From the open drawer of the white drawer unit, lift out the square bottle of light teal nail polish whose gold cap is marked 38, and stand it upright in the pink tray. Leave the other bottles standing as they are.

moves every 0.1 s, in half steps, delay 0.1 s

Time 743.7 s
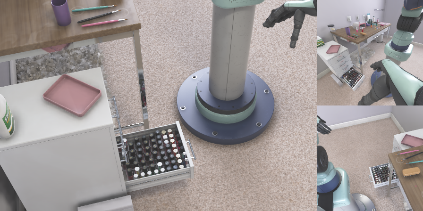C551 R580744514454583469449504586096t515488623i521606624m504606625r487607622l472604602e568641558

hold
R499508504498500498500
R497522510495502495500
R495542520490506488500
R492558527486508486500
R491574535484512482500
R490584541483514477500
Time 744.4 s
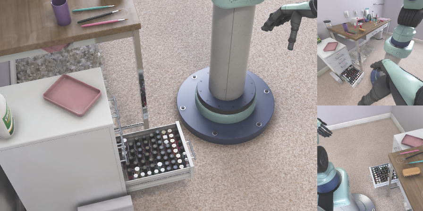C551 R579750517458584466451511587096t515488623i521606624m504606625r487607622l472604602e567641559

R489594547482518473500
R489600551480522471500
R488606553480526471500
R488610555480530471500
R486612555482532471500
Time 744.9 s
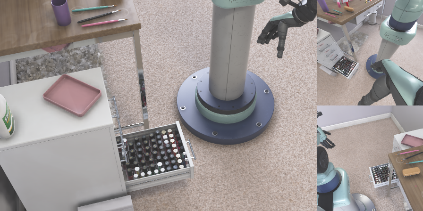C551 R577771526468585459468531589096t515488623i521606624m504606625r487607622l472604602e563642557

R488612557484534469500
R486610555486536470500
R486608555488536472500
R486606553490538472500
R485604550490538472500
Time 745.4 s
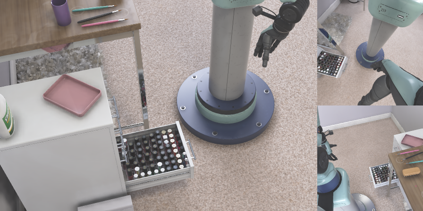C551 R575795538475586455499546589096t515488623i521606624m504606625r487607622l472604602e560649549

R484598544491540475500
R482594540493540475500
R479588533493540475500
R475584531493540475500
R472580524491540477500
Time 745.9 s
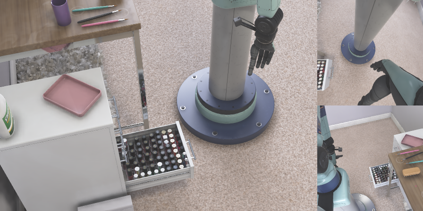C551 R572814547478587457531549582096t515488623i521606624m504606625r487607622l472604602e563664538

R471576520491542477500
R467572516489542476500
R464568513489540476500
R462564511489540476500e400588478
R459560506489540476500
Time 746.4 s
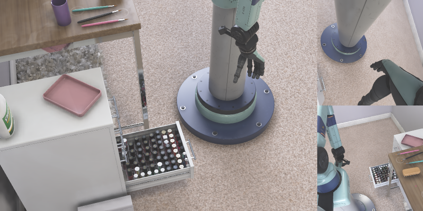C551 R565831552480588458562545564096t515488623i521606624m504606625r487607622l472604602e559682529

R455556504489540476500
R453554501489540476500
R450550499491540477500
R448548495491542477500
R445544490493542477500
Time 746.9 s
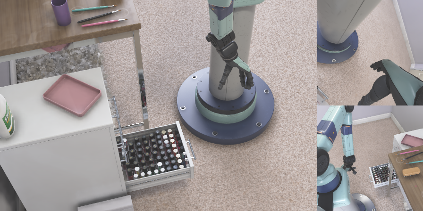C551 R555845553483588457587534535096t515488623i521606624m504606625r487607622l472604602e531700530

R445542488495542477500
R441538486497542479500
R442536482499542480500
R440534479503542480500
R441532475505544480500
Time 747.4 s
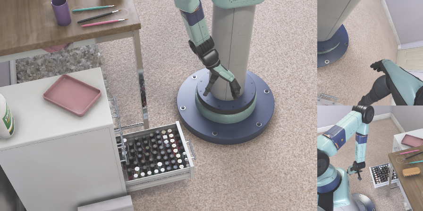C551 R543854550484590459598520505096t515488623i521606624m504606625r487607622l472604602e505711542

R439530473508544483500
R439528471510544483500
R440528469512544486500
R440526467514544486500
R442524468516544488500
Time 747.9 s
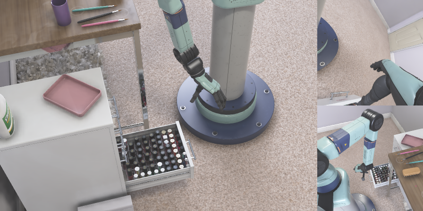C551 R530861544485594470596507473096t515488623i521606624m504606625r487607622l472604602e494716551

R444522466518544488500
R446522466518544490500
R446522466517544492500
R448520466519544495500
R448520468519544495500
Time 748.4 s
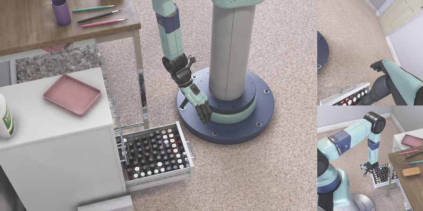C551 R518866538486598487583505444096t515488623i521606624m504606625r487607622l472604602e492719554

R452518469519544497500e500508502
R453518473517544496500e497510504
R457518476516544498500e497510504
R459518478516544498500e498510502
R461518478514546500500
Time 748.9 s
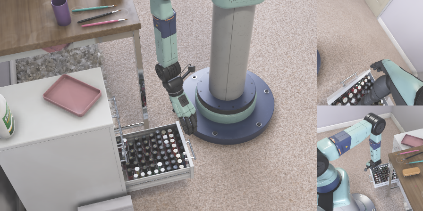C551 R508870532488599506561512421096t515488623i521606624m504606625r487607622l472604602e492721554

R464516481514546500500
R468516485512546502500
R471516488512546500500
R477516491510546499500
R483516494510546499500
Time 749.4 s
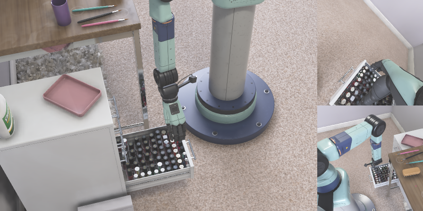C551 R500874529492598520531521407096t515488623i521606624m504606625r487607622l472604602e492723554

R487514494508542499500
R490512497508538501500
R492510497506532501500
R496508497506526501500
R496506499504518501500
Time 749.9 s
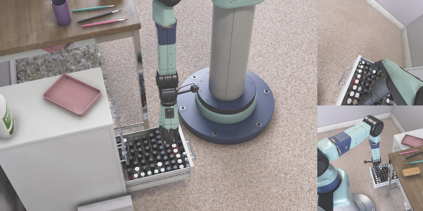C551 R498877528500596527501527404096t515488623i521606624m504606625r487607622l472604602e496725551

hold
hold
hold
Rt500508501m500491500r500494500l500494503
Rt499518502i501494502m500482501r500484503l499488506
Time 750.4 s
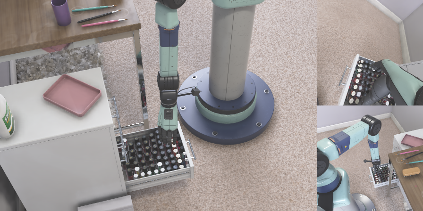C551 R497878528503596529493529405096t515488623i521606624m504606625r487607622l472604602e498726549

Rt499531503i501489503m499482501r498482503l496484507
Rt499537501m499485501r496481501l496484506
Rt500531500i500493502m500482498r498482500l497483504
Rt501523498i500494501m501483497r500482499l499483503
Rm501483495r502483497l502484501
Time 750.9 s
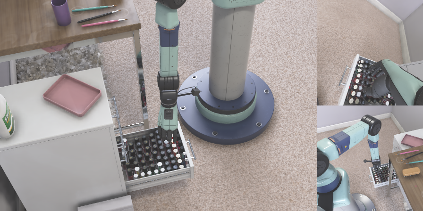C551 R497878528502596529493529404046t514527626i522595627m503583626r484582624l468583611e498726549

Ri500498500m501484494r502483496l504485500
Ri500498499m501484493r502483495l505485499
Ri499497500m501485492r502484494l505486497
Ri499495500m500486491r502485492l506486496
Ri499494499m500487490r502486491l506486495
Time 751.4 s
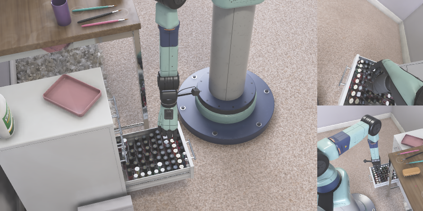C551 R497878528502596529493529404018t515539624i522589627m505556617r487555618l472559611e498726549

Rm500488490r502487490l505487494
R500504498i500496499m501489489r502488490l505487493
R503516490500506502500i500494499m500490489r502489489l504491494
R508530483499514504500i500494499m500491488r501490488l504493494
R511544477499520506500m500491488r501490488
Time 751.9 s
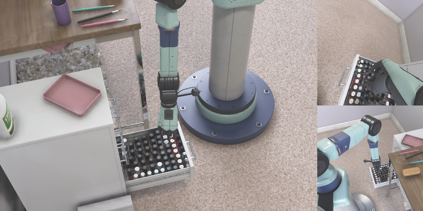C551 R497878527502596529493529405007t516538625i521581626m505539603r491535603l480539602e498726548

R511550477497524506500m500492487r501493489l502497496
R511552477497526506500m501495489r501496491l502498496
R509552479497526506500m501496491r500499493l503499496
R507550481497526508500m501498492r500500494l503499496
R506550485497526508500m500498492r500500495l503499496
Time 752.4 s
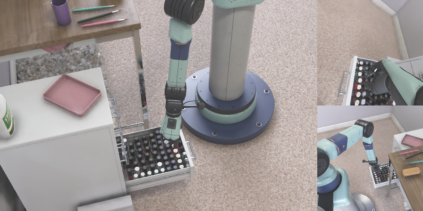C551 R500889523504596527475527407001t517538625i521577626m505532591r492526588l481532595e511737541

R506548489497526508500m500499492r500501495l503499496
R505546493497526506500m500499493r500501495l503499496
R503538496497522506500m500500493r500501495l502499496
R502530498497518506500m500500494r499501495l502499496
R500518498m500501494r499501495l502499496
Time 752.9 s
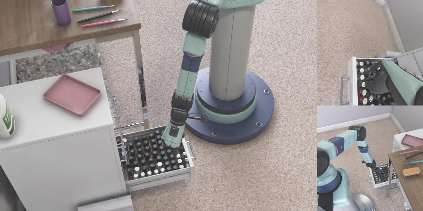C551 R501899520505597524457524413001t516539625i521577626m505532583r492527580l482530589e524748538

Rm501501495r499502495l502500495
Rm501502495r500502496
Rm500502495r500502496l502500495
Rm500502495r500503496l502500495
R502502500m500501498r500501498l502500497
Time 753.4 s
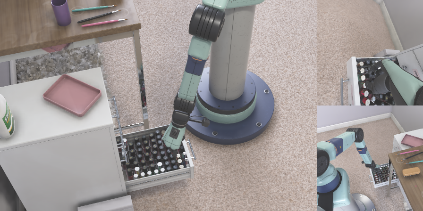C551 R501901520504597523452522415001t515539624i521577626m506534576r491529573l481529583e527751537

R504508501500502500500m500501498r500501498l502500497
R504516501r499501498l502500497
R504522501500502498500
R504524499r499501499
R502526498l502500498
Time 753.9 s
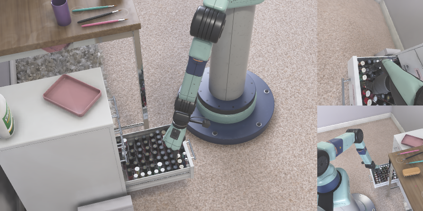C551 R502903520504597523452523415002t515539624i521577626m505536572r491532568l482529578e528753538

R502526500r500501500l502500498
R500524500l502500498
R500522500l502500498e496522514
R502518502e468514524
R500512500l501501498e443506532
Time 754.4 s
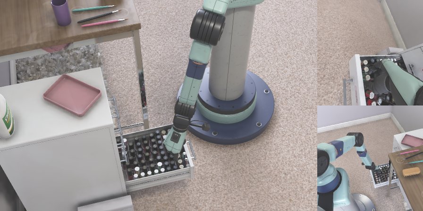C551 R502909520505597523452523415002t515539624i521577626m505536572r491533567l482529576e528759541

Re445502529
Rl501501498
Rl502500498
Rl502500497
hold
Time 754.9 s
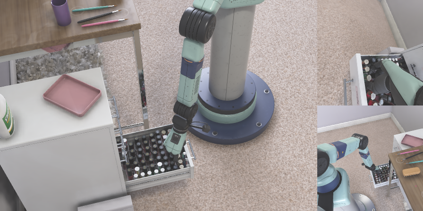C551 R502910520505597523452523415002t515539624i521577626m505536572r491533567l482530574e520760545

Ri500495500
Ri501497501l501501498
Ri501497501
Ri501497500l501501498
Ri500496500l501501498
Ri500496500
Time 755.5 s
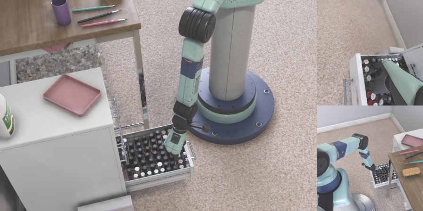C551 R502910520505597523452523415000t515539624i522573626m505536572r491533567l481530571e520760545

Ri500497500l501501498
Rt500501499i500497500l501501498
Rt501503498i500497500l501501498
Rt501504498l501501498
Rt501507498l501501498
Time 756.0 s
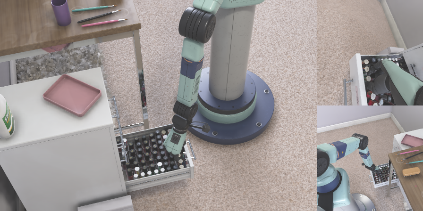C551 R502910520505597523452523415000t515539624i522570627m505536572r491533567l481531568e520760545

Rt501508498l501501498
Rt501509498l501501498
hold
hold
hold
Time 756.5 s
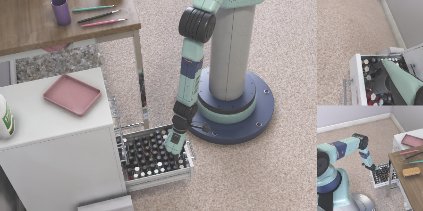C551 R502910520505597523452523415000t515542623i522572627m505536572r491533567l481532566e520760545

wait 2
R500500500
R500498500
R498494500
R498488500
R498480500
R500470500
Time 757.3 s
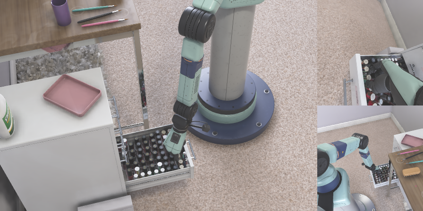C551 R502909520505597523452523415000t515543623i522572627m505536572r491533567l481532566e520759545

R500460500
R500450500
R498440498
R500434500
R500432500
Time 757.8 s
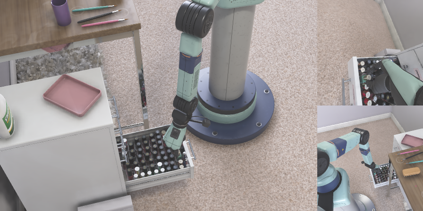C551 R502901520505597523452523415000t515543623i522572627m505536572r491533567l481532566e517749541

R500440500
R500450500
R500468500
R500484500
hold
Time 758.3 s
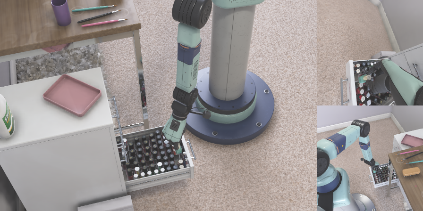C551 R502888520505597523452522415000t515543623i522572627m505536572r491533567l481532566e515737538

hold
R500478500
R500452500498500502500
R498422500495500503500
R498406502492500503500e478410499
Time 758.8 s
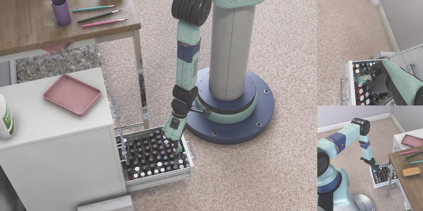C551 R502885520505597523452522415000t515543623i522572627m505536572r491533567l481532566e515733538

R496390501487500506500e471398508
R496378501481500507500e468392514
R493370503476500511500e473392518
R489368505472500512500
R485368504470502514500
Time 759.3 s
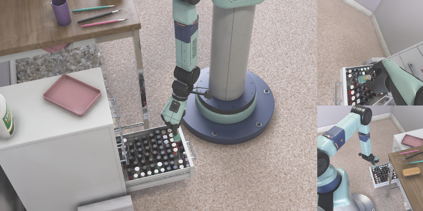C551 R501864520501599514451513414000t515543623i522572627m505536572r491533567l481532566e510712539

R483368504467502516500
R479370503467502518500
R473370502469502518500
R467372501471504516500
R462374499476506515500e494410542
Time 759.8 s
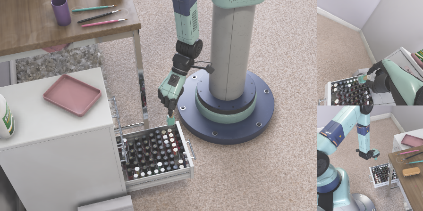C551 R497833520488599489450484415000t515543623i522572627m505536572r491533567l481532566e507691544

R458376498482508512500
R450378497487512508500
R444380496493512505500
R436384495495514503500
R428388492500514502500
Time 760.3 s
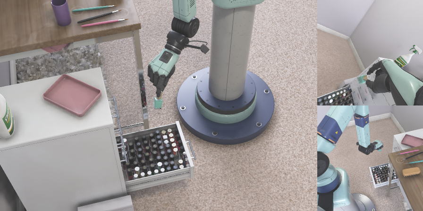C551 R488808519479595477448470420000t515543623i522572627m505536572r491533567l481532566e508670554

R422394491500516502500
R412400492500516500500
R406408493502518500500
R394416491505516497500
R391426488509516491500
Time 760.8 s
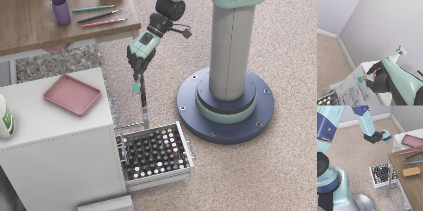C551 R472785517476595479440468427000t515543623i522572627m505536572r491533567l481532566e515651567

R379438487512516486500
R375450486517516482500
R369466485520514477500
R366480487522512475500
R366500487520512471500
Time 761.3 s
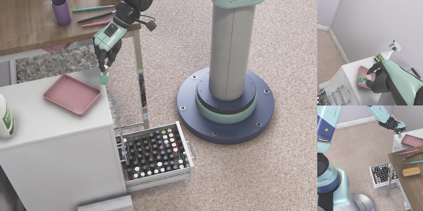C551 R444770514484598491428482433000t515543623i522572627m505536572r491533567l481532566e513646574

R373516486520510473500
R389532488518508476500
R408540491513506482500
R432544494508506487500
R452540497
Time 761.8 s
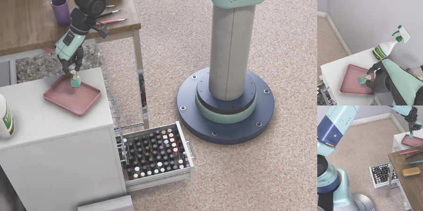C551 R421773512502600506422505437000t515543623i522573627m505536572r491533567l481532566e496662575

R474528496
R490514499500500500500
R498504500
hold
hold
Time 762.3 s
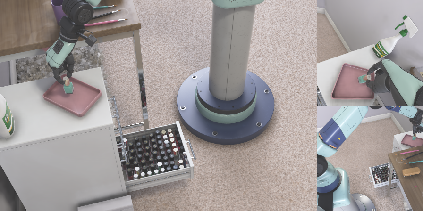C551 R413780512507599508421510439000t515543623i522573627m505536572r491533567l481532566e491670574

hold
hold
hold
hold
hold
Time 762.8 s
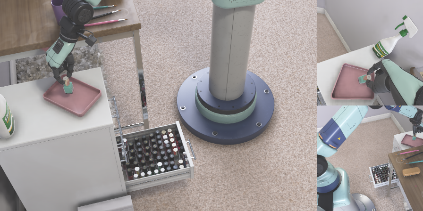C551 R413780512507599508421510439000t515543623i522573627m505536572r491533567l481532566e491670574

R502510500500500502500
R502520498501500504500
R504528499501500504500
R502528498501500504500
R502524500
R502522500
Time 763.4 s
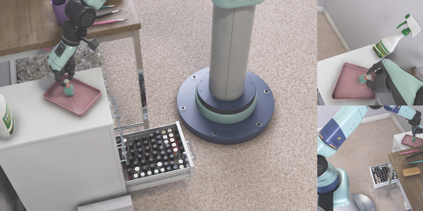C551 R413783512505600509421509439000t515543623i522573627m505536572r491533567l481532566e492671572

R500516500
R500514500
R500508500
hold
hold
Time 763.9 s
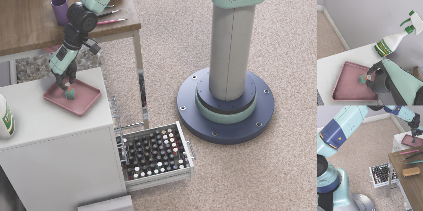C551 R413787512504600509421508439000t515543623i522573627m505536572r491533567l481532566e491673571

hold
Rt503492501i500508500l501501498
Rt505492501
Rt507491501i499508500l501501498
R500502500t501491501i499507500l501501498
